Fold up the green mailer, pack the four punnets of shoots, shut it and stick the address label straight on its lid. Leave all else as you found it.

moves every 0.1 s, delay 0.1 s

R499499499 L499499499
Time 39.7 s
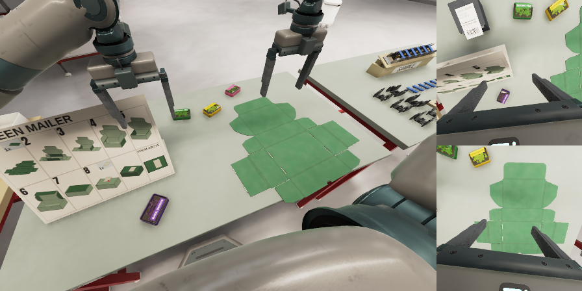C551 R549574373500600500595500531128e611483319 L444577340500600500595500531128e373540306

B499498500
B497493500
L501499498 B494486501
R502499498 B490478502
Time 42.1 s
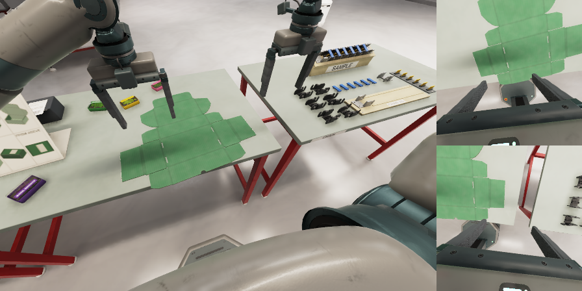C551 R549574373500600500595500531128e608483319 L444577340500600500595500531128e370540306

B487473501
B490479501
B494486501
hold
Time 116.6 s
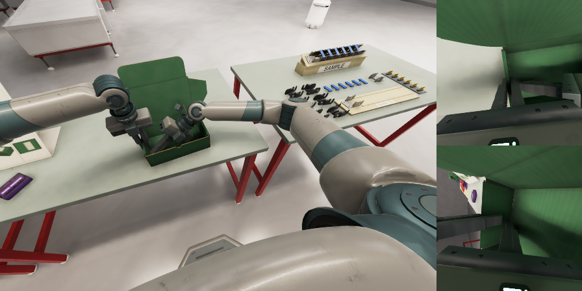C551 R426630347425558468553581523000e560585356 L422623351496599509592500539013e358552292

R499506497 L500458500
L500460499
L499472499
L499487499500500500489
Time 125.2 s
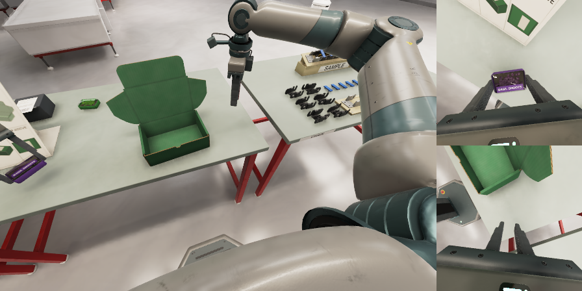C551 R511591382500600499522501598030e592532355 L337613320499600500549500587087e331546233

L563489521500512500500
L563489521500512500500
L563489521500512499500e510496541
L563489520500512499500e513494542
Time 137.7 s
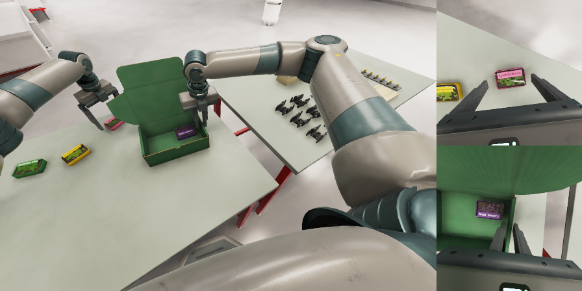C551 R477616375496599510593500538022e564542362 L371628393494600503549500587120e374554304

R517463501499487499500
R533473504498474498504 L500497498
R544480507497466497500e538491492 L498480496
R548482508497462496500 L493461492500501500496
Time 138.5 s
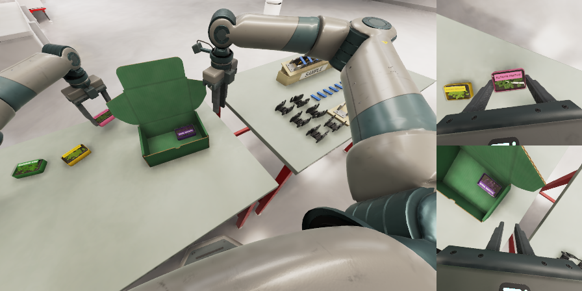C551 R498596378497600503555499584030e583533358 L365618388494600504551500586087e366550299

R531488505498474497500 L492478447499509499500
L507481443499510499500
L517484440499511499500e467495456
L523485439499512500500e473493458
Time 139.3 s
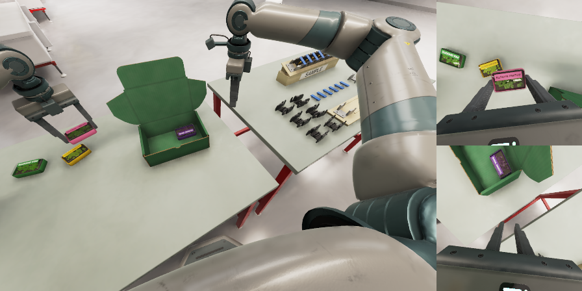C551 R510592381500600500523500597030e591533355 L369605351494600506570499571087e341544267

L560494484499514499500
L565496492499514499500
L567498501500513499500e520498535
L566500509500512500500e525497541
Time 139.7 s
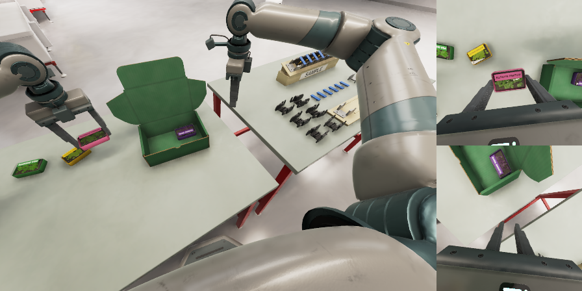C551 R510592381500600500523500597030e591533355 L388603343496600506581500558087e343543270

L562502519500510500500
L559503528500509500500
L557504535500507499500
L556504538500507499500
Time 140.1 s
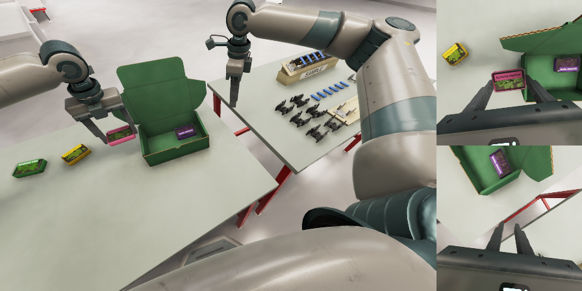C551 R510592381500600500523500597030e591533355 L410604349496600506588501547087e353543285

L555505538501506499500
L552504536501506500500e545501540
L536503525
L518501512
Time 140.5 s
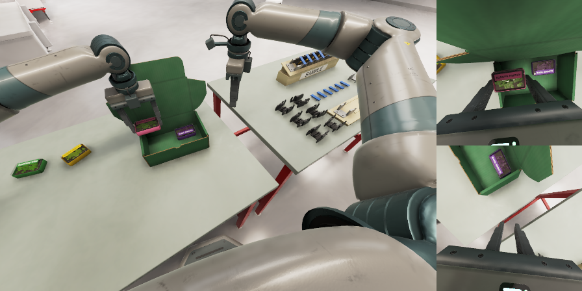C551 R510592381500600500523500597030e591533355 L429606362497600505592500540087e368544301

L504500502501501500500
hold
hold
hold
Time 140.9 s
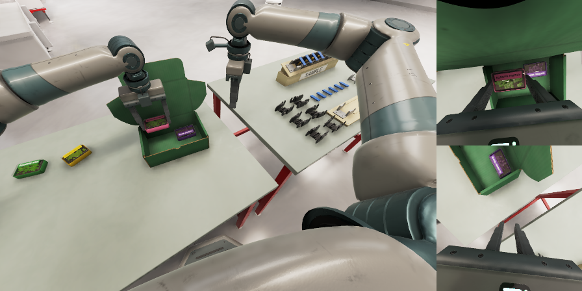C551 R510593381500600500523500597030e591533355 L434607366497600506592500538087e373544305

hold
L499499499
hold
hold
L499522498
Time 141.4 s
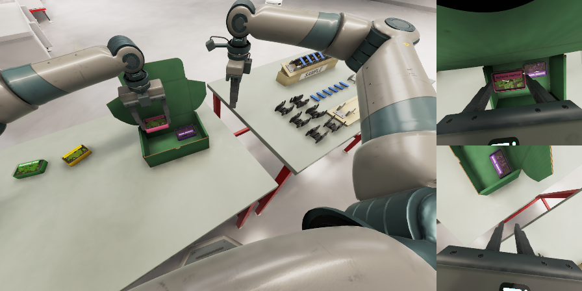C551 R510593381500600500523500597030e591533355 L434607366497600506592500538087e373544305

L499543498500499500500
L497554497
L495547497
L495537497
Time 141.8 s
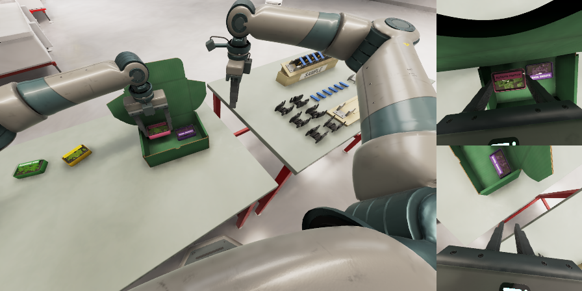C551 R510593381500600500523500597030e591533355 L434619366497600506592501539087e373551305

R500498498 L497530497e498516497
L499519498
hold
hold
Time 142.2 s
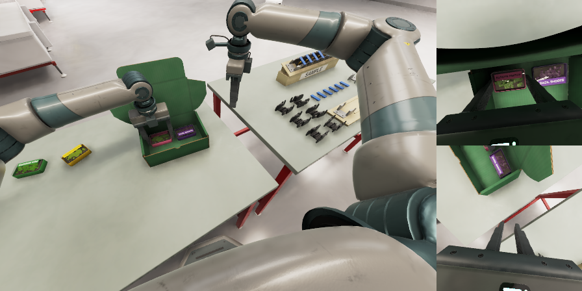C551 R510592381500600500523500597030e591533355 L432630365497600506592501539087e372557303

hold
hold
L501500500501500500514
L502497500501500500507
L502478500
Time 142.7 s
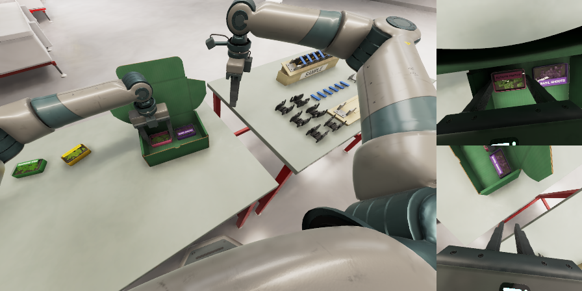C551 R510592381500600500523500597030e591533355 L432630365497600506592500539087e372557303

L501456500500500500500
L499438499
L497438495
L485451484e485473488
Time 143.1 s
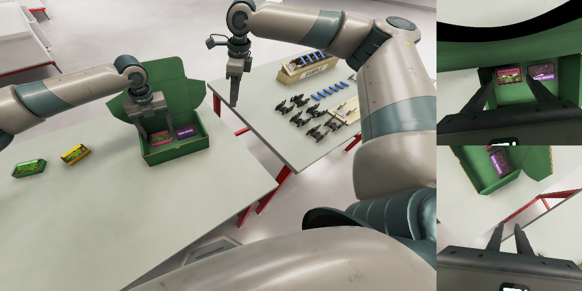C551 R510592381500600500523500597030e591533355 L433615365497600507592500539094e371551304

L472468473e474481478
L459482463
L453490458499500500507
L451492457
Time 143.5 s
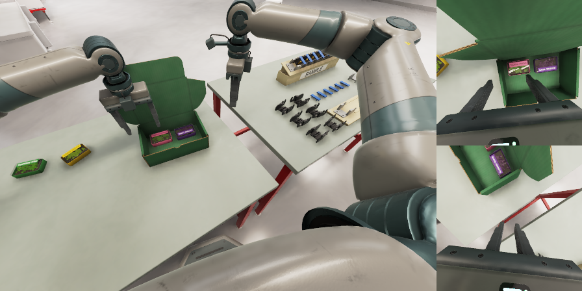C551 R510592381500600500523500597030e591533355 L423604356497600507592500539094e363543297

L450493459499498500505
L448496468499495499500
L444499478499491499504e472500459
L440502490498487499500
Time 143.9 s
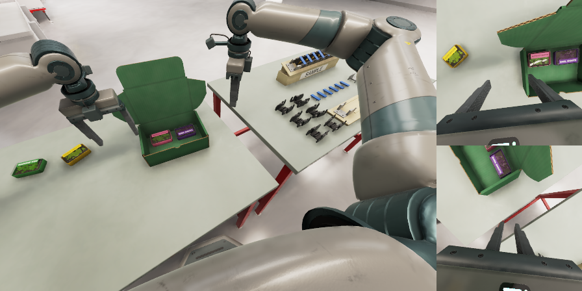C551 R510592381500600500523500597030e591533355 L405602344498600506591500542110e349543281

L437503498498484499503
L436505503498482499500
L436505505498481499500
L436505505498481499500
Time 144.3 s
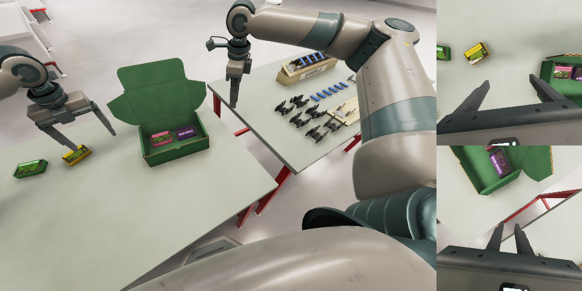C551 R510593381500600500523500597030e591533355 L383605343499600504581499559113e342544268

L436505504498481499504
L437505504499482500500e495501491
L441508504499483500505e497501494
L454520503499486500500
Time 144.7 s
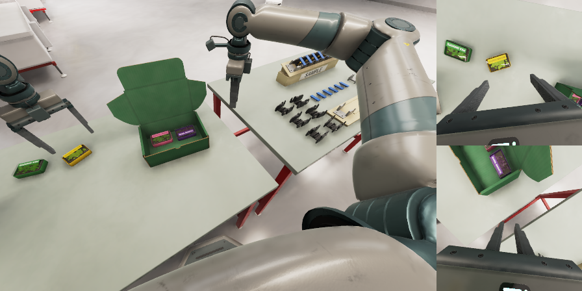C551 R511593381500600500523500597030e591533355 L360607345500600501565500576122e339546263

L469531502500490500500
L484528501
hold
hold
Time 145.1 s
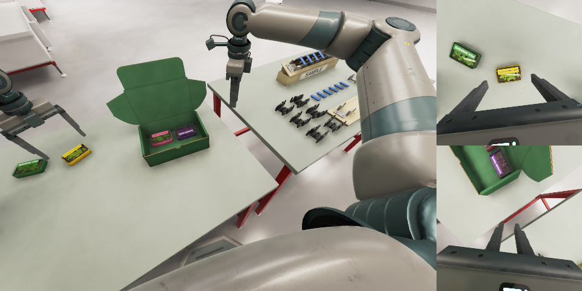C551 R511592381500600500523500597030e591533355 L350616346501600500556500583122e339549261

L501499499500500501500
hold
L501501499
L501514498
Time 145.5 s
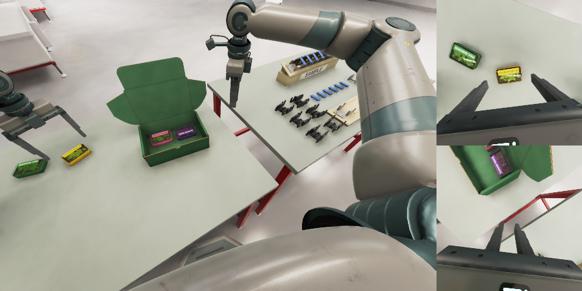C551 R511592381500600500523500597030e591533355 L349616346500600500556500583122e338549261

L500529496500499501500
L500539496
L500538498500499500484
L501526499
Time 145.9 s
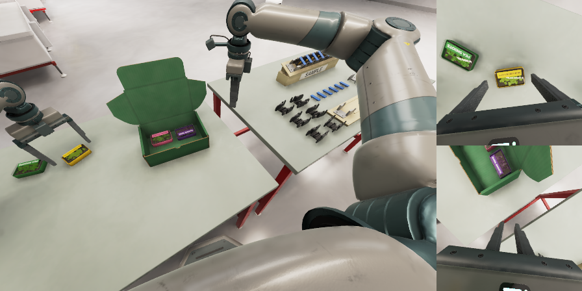C551 R511592381500600500523500597030e591533355 L349626345499600500556501583120e338553261

L501513499
hold
hold
hold
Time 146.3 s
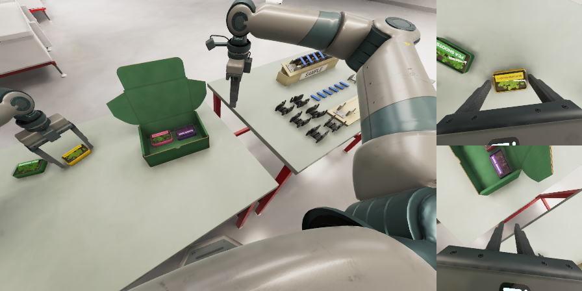C551 R511592381500600500523500597030e591533355 L349631345500600500556500583106e339556261

L500499499500500500478
hold
hold
hold
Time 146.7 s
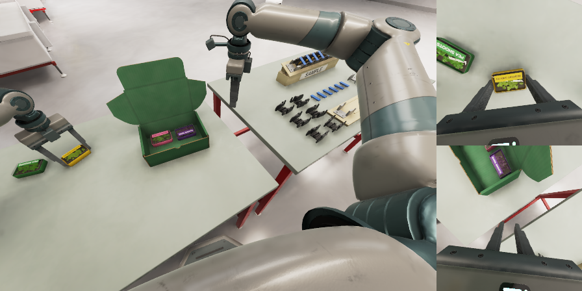C551 R511592381500600500523500597030e591533355 L349631345500600500556500583087e339556261

L502487499e500491502
L504466499500500500496
L514452499500503500500
L531454496500507500500
L548466493500511500500
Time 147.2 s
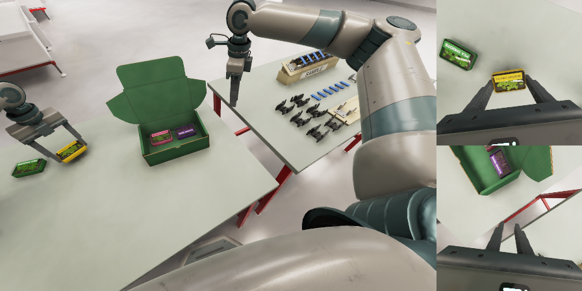C551 R511591381500600500523500597030e591532355 L351622345500600500556500583087e338551260

L559476492500513500500
L565480492499514500500
L567482492499515500500e510492522
L568482492499515499500e512492525
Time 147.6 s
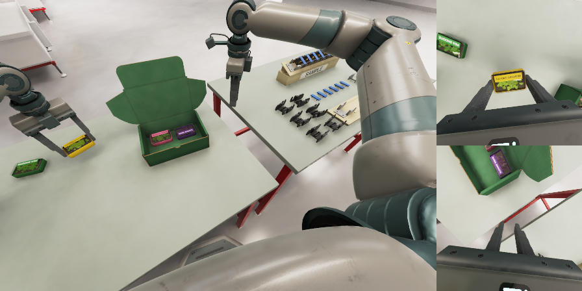C551 R510591381500600500523500597030e591532355 L369612343499600500567500574087e339547263

L568482491500515499500e513492526
L568484493500515499500e516492529
L567485496500514499500e520494535
Re497499501 L566489502499512499500e526495541
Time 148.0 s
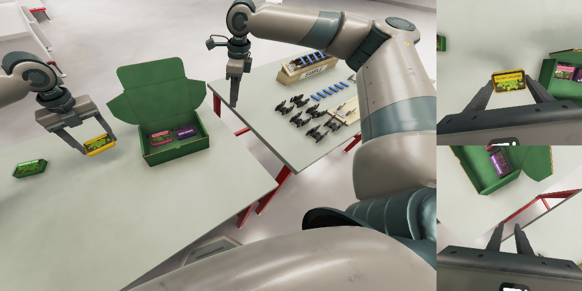C551 R510592381500600500523500597030e591533355 L392607340499600500580501560087e343545271

L566494510499509499500
L565499517500507500500
L565500521500505500500
L565501523501505500500
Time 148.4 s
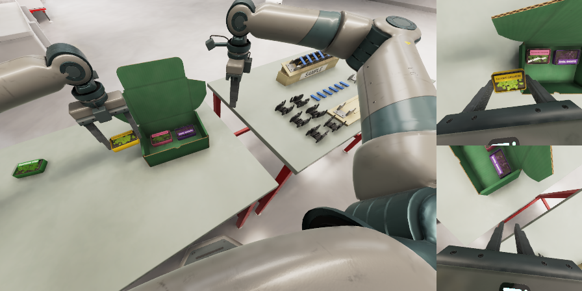C551 R510592381500600500523500597030e591532355 L415604343499600499587501550087e353543286

L565503523501505499500
L565503523501505499500e549500542
L564503523501504499500
L564502523501504500500
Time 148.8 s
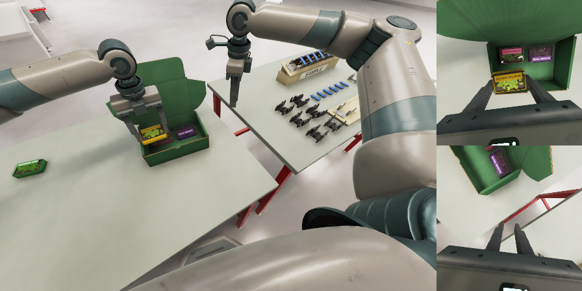C551 R510592381500600500523500597030e591532355 L438605351499600499590501544087e370544302

L564502523501504500500
L552502519501504500500
L530501511
L510500503
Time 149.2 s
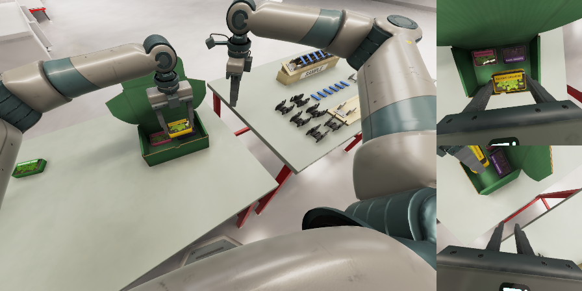C551 R510591381500600500523500597030e591532355 L460606359499600499592501540087e389543315

L500499499
L499499498500500499500
hold
L500499499
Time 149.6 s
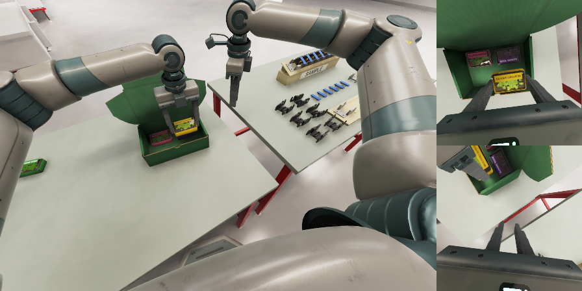C551 R510591381500600500523500597030e591532355 L463606361499600500592500539087e391543316

L499511499
L498532499
L499548499500501500500
L502550501e505527501
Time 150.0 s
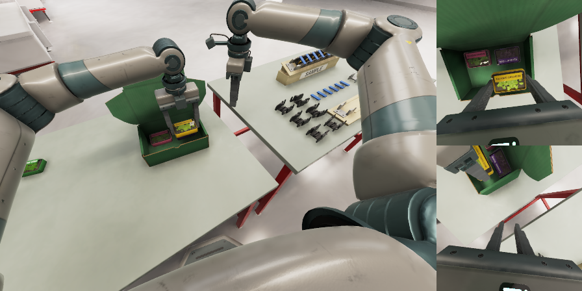C551 R510591381500600500523500597030e591532355 L463610361500600500592500539087e391546316

L504542501e506522501
L503535500
L501525499
hold
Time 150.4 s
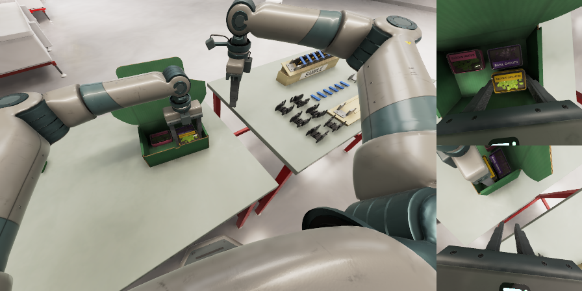C551 R510592381500600500523500597030e591532355 L464627361499600499592501538087e393555316

L499503499
hold
hold
L499501498500500500514
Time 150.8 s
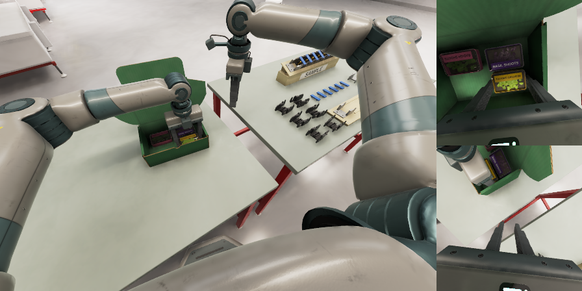C551 R510592381500600500523500597030e591532355 L464630361500600500592500538087e393558316

L498497498500500500507
L498477498
L498454498
L499438498
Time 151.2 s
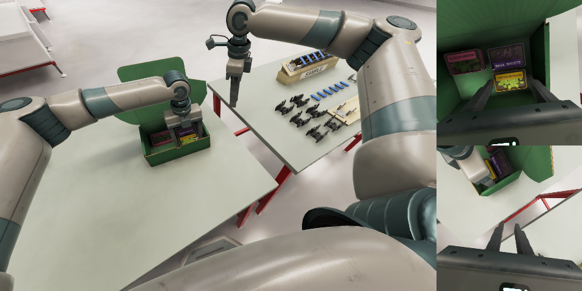C551 R510592381500600500523500597030e591532355 L464627361500600500592500538094e392557315

L495438496
L480452491
L463470484500500500504e469482484
L447485477e453490473
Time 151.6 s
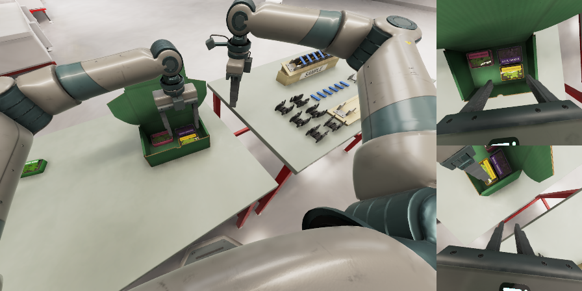C551 R510592381500600500523500597030e590532355 L460607359500600500592500538096e389546315

L441491474
L439495473
L439494473499500500503
L439495473
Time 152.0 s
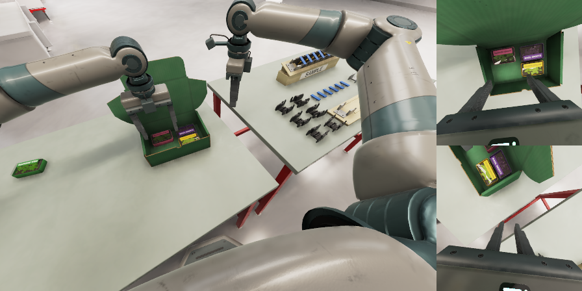C551 R510592381500600500523500597030e591532355 L440604351500600501592500538101e372543304

L438495473499500501503
L438496473
L438496474500500500503e462499454
L438497478500500500500e464498452
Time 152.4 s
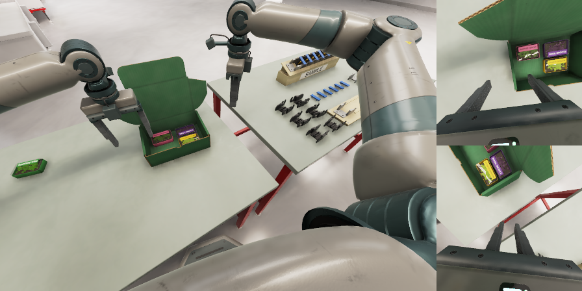C551 R510592381500600500523500597030e591532355 L418603342500600500592500538107e356543289

L436498483500501500503
L435500488
L434501492499502501500
L434502493499502501500
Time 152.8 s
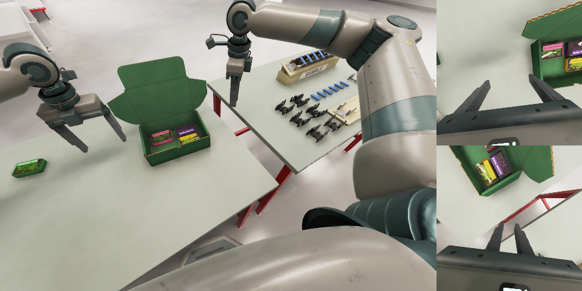C551 R510591381500600500523500597030e591532355 L396602337500600500593500537110e344543272

L434503493500502501503
L434502493500502501500e486502468
L435502493500502501500e489501472
L435502494500502501500e491499475
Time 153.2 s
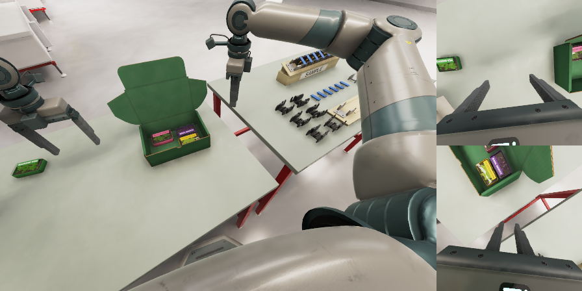C551 R510592381500600500523500597030e591532355 L372604335500600500594500534113e338545259

L434503494500502501503e493500479
L434502494501502501500
L434502493500502501500
L435502493500502501500
